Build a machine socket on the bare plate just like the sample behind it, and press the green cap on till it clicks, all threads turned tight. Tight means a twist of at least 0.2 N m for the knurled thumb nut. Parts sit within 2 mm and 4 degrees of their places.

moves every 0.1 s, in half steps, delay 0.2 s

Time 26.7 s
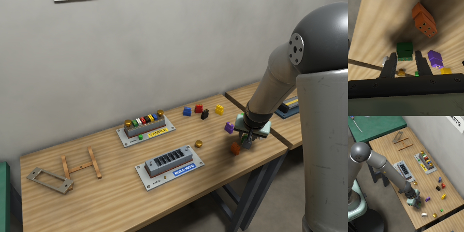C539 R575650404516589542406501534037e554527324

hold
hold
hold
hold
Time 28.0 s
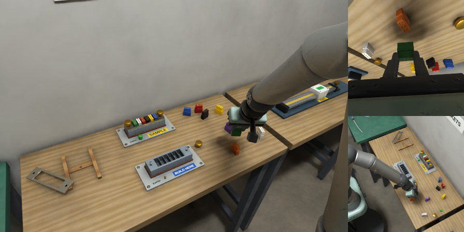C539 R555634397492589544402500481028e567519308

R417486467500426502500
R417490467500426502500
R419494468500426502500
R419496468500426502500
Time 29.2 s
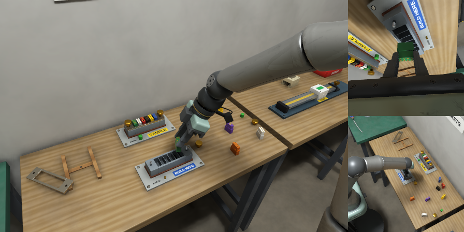C539 R503632375455589489524500403028e578527326

R449526476500472500500
R472524485500486500500
R490518496
R498510500
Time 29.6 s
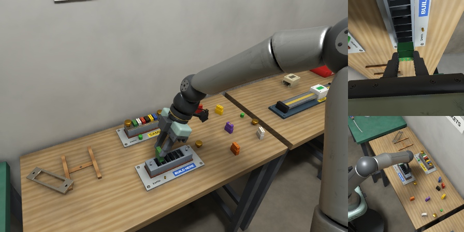C539 R492637369460589478548500412028e572533335

R500504500500500500500
hold
hold
R500500500
R500504500
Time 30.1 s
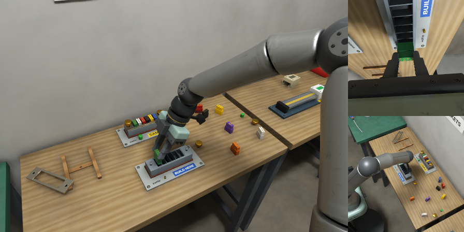C539 R492638369460589478548500413028e572533336

R500506500502500498500
R500510500
R500510500
R502510502
R500510500
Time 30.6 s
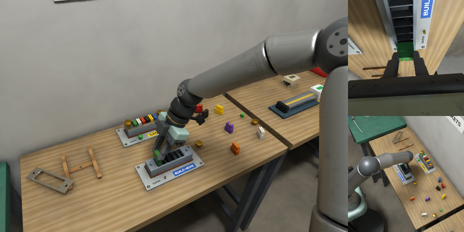C539 R492640369461589478549500413028e571534336

R500512500
R500512500
R500510500
R500510500
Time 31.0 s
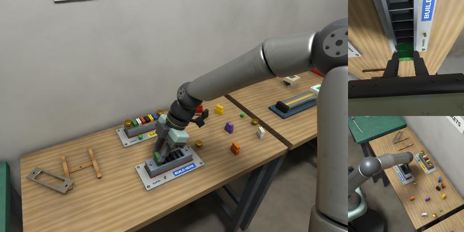C539 R492642369460589478548500413028e571535338

R500510500
R500510500
R500510500
R500508500
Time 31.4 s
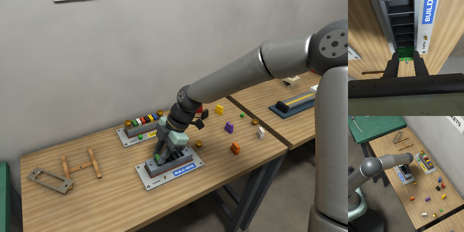C539 R492645370460589478548500412028e571536339

hold
hold
R500502500500500500510
hold
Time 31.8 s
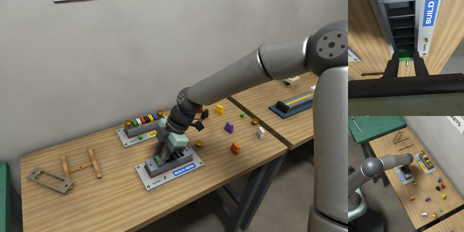C539 R492646370460589478548500412028e571536340

R500500500
hold
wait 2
R500488500
R502474502
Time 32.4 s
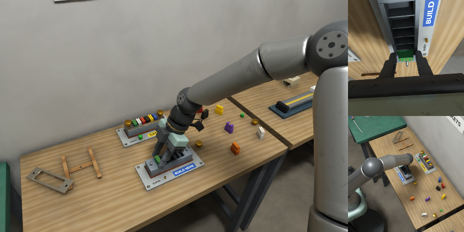C539 R492646370460589478548500412038e571536340

R516470506
R536474515500502500500
R563478528498504502500e533486479
R587482537498508502500e545490479
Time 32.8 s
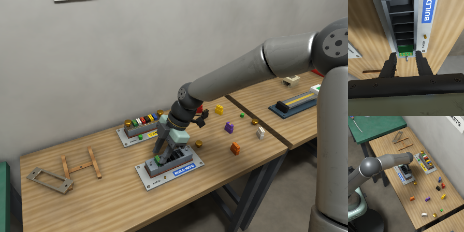C539 R494641371460589479548500412038e574534336

R599488543498510504500e555494484
R601492543498510504504e554498488
R603494545498512504500
R603496543498512504500
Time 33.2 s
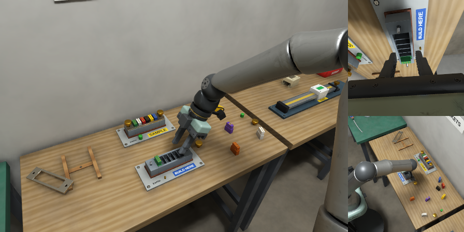C539 R514637379457588480543500409038e585532332

R603498545498512504500
R603500545498514504505
R605502545498514504500
R603504545498514504500
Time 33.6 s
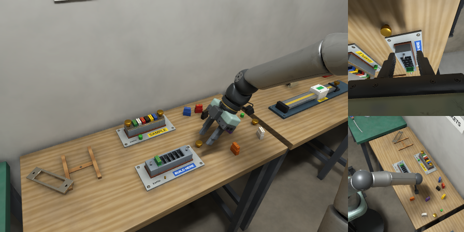C539 R537636389452586483534500406047e596534331

R603506545500514502500
R603506543500512504500
R603508545500512504500
R601512545498512504500
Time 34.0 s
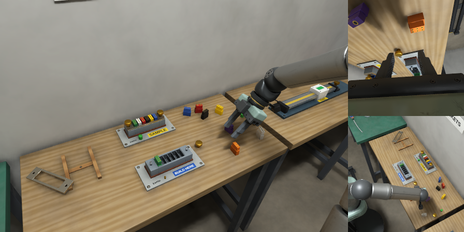C539 R560637399448585488523500403047e606539332

R595514541498510502500
R589516539500508502500
R571518532500506502500
R555518524500504500500
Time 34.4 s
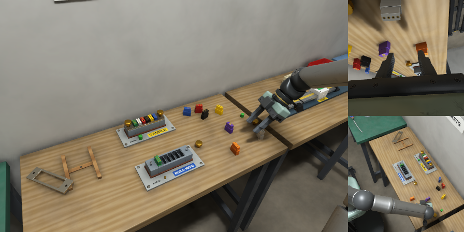C539 R585640409445583491515500401047e616547335

R536514515
R522510509
R508506504
hold
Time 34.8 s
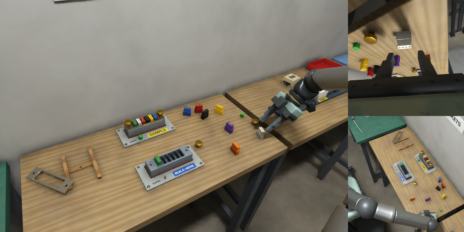C539 R593643413444583492513500401047e619552338

hold
R500500500
R500502500
R496508498
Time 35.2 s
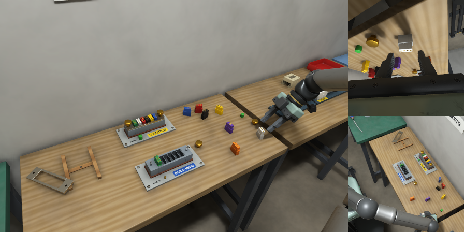C539 R594644413445583492513500401047e619553338

R492516498
R490524500
R492526500500500502490
R496520498
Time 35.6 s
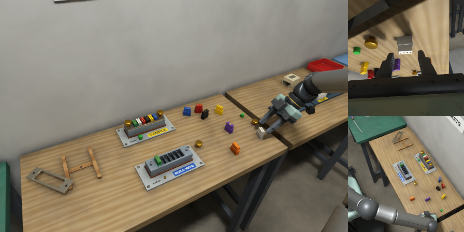C539 R593647413445583492513500401047e619554339

R498512500
R500506500
R500502500
hold
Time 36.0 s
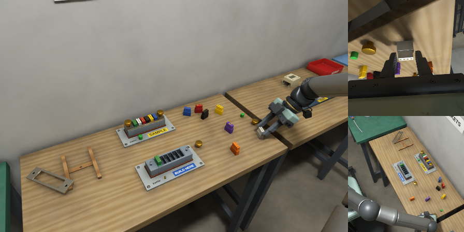C539 R592650413444582492513500401037e620555340

R500500500500500500463
hold
hold
hold
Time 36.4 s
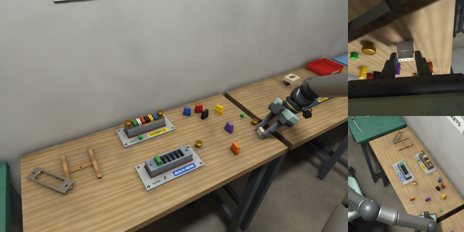C539 R592650413444582492513500401028e620555340

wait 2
R500486500
R496470498
R476450489500498500500
R451440478500496500500
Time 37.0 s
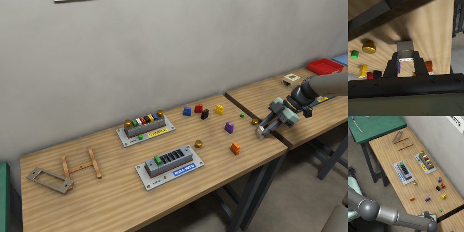C539 R592647413444582492513500401028e620553339

R425444468500492500500
R405456459500490500500
R395466455500488500500
R391474453498486500500
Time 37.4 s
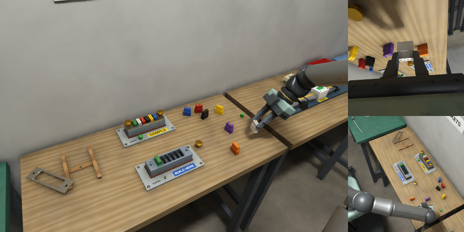C539 R576635406445583490518500402028e612543333

R391482455498486500500
R391486453500486500500
R391490451500486500500
R391494453500486500500
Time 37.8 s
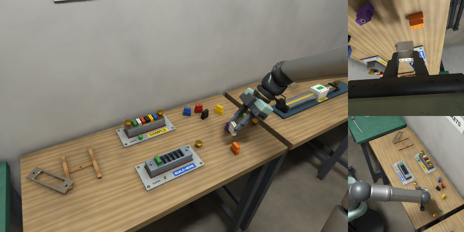C539 R552631395446583484529500404028e602535330

R391496455500484502500
R393498453500486502500
R391504453500486500500
R391506453500488500500
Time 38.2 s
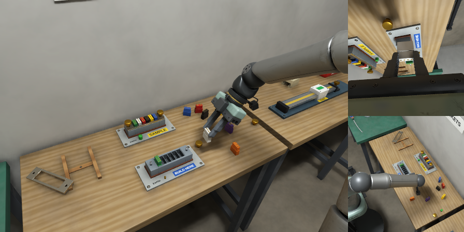C539 R527630385448583478539500408028e593533330

R397512457500490500500
R405516459500490500500
R421522466500492500500
R443526476
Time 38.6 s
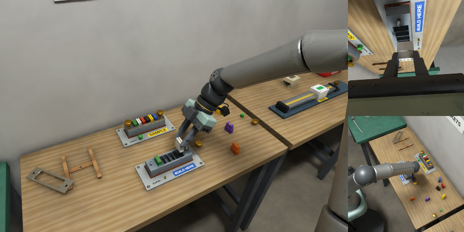C539 R504633375451583473547499412028e583533335

R468524487
R488520496
hold
R500504500
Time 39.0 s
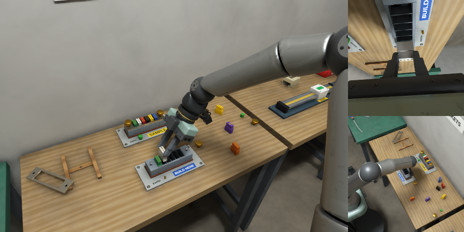C539 R496638371451583472549499413028e579536339

hold
R502500500500498500500
hold
hold
hold
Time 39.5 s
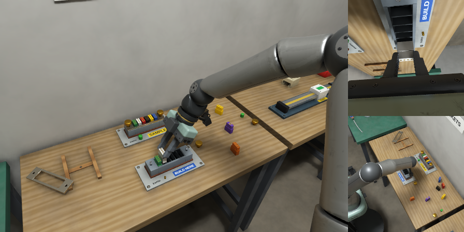C539 R496638371451583472549499413028e579536339

R498502502
R498504502
R500508500
R500510500
R500512500500502500500
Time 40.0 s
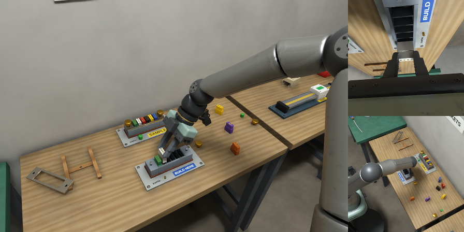C539 R496639372451583472549499413028e579537340

R500510500
R500510500
R500510500
R500510500
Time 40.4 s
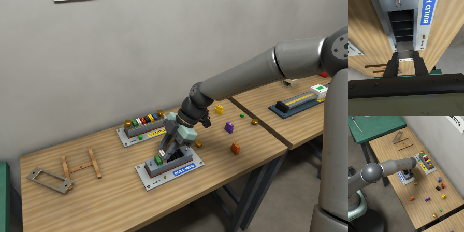C539 R496641372451583472548499413028e578538341

R500510500
R500512500
R500512500
R500510500
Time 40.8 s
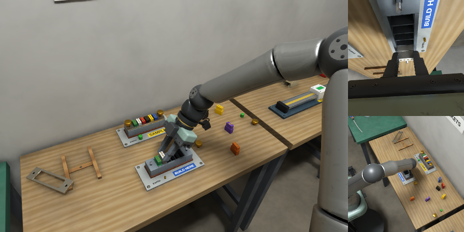C539 R496644372451583472548499413028e578539342

R500508500
R500506500
hold
hold
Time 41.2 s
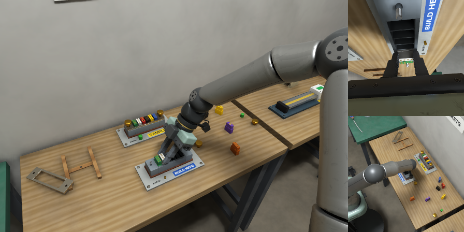C539 R496646372451583472549499413028e578540343

R500500500
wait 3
R500500500500500500510
hold
hold
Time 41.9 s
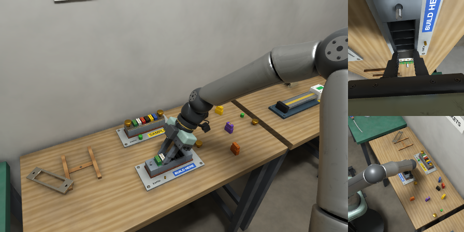C539 R496646372451583472548499413033e578540343

hold
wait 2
R500486500
R502472504500502500500
R507466518500508500500
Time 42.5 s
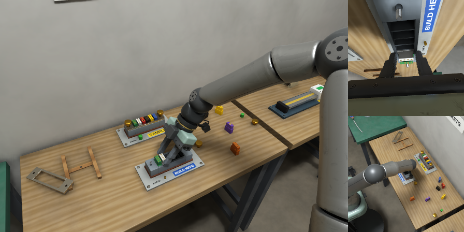C539 R496645372451583472548499413038e579539342

R517466541500518500500
R530472571500540502500
R539478593500560502503
R543484601500570502500
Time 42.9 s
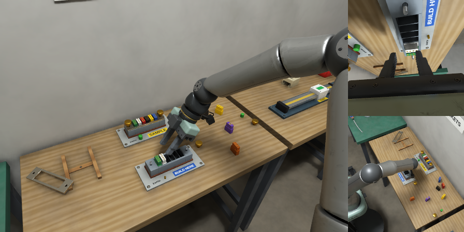C539 R499638381447583481533500406038e581536338

R543492599500574502503
R545498597500576502500
R543500595502574502503
R543502593502574502500
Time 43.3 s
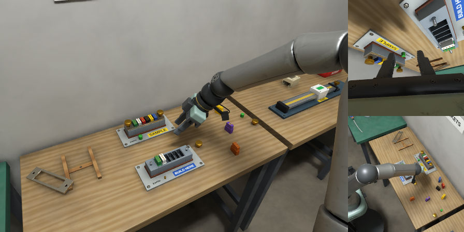C539 R509635403444582512478499403044e582533335

R545504591502574500500
R549508594502576500500
R549512594502576500500
R551518592502572500500
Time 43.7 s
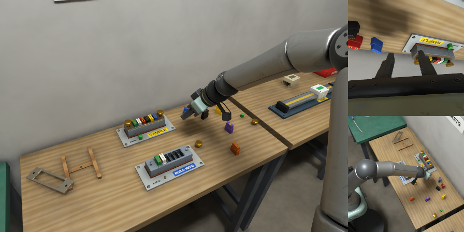C539 R522636427462581545423499436047e573532334

R547520589502564500500
R542522575502550498500
R530522557502534498500
R519520537502518498500
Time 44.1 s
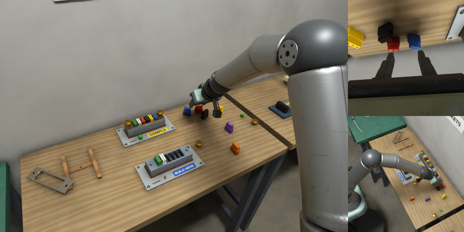C539 R531640443483580557404499472047e553538339

R511518520
R504510508500502500500
hold
hold
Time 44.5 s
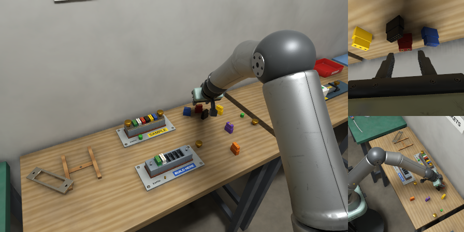C539 R534644449488580559402500480047e549542342

hold
R500508504
R498518508
R498526510
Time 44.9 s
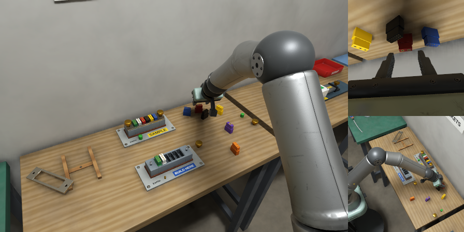C539 R534644449488580559402500480047e549543343

R498526508502500500490
R498520504
R498512500500500500500
R500506500
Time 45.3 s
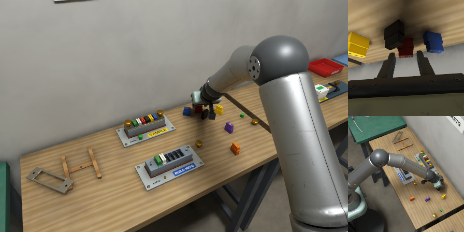C539 R533649450488580559402500480037e549546346

hold
hold
R500498500500500500463
hold
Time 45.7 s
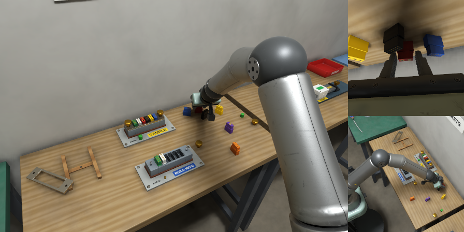C539 R533650450488580559402500480036e549546346

hold
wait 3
R500486500
R500470500
R498454500
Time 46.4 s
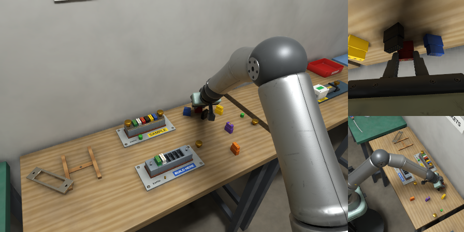C539 R533650450488580559402500480028e549546345

R496446496
R491452480500492500500
R479466457500480500500
R468478433500460500500
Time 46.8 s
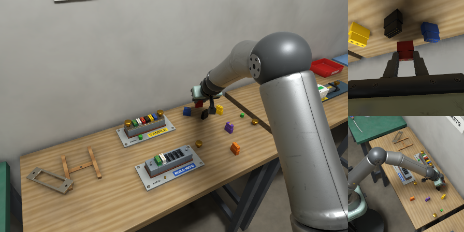C539 R532638448486580559403500478028e549540340

R457484413500440500500
R453486405500428502500e611474483
R451488404500424502500e598488489
R453492407500424502500e584500497
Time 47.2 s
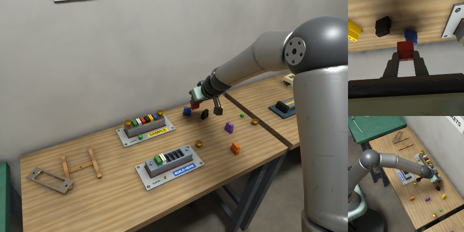C539 R525635433468580551415501447028e568533334

R457494409500422502500e566506502
R457498407498422502500e550512508
R459500407498424500500
R463502405500424500500
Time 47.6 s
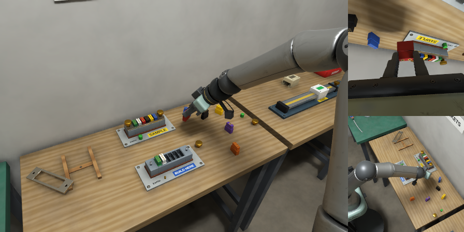C539 R514633413445579525459500409028e583533334

R463504403498424502500
R465508403498428502500
R465510405498434500500
R471512417498450500500
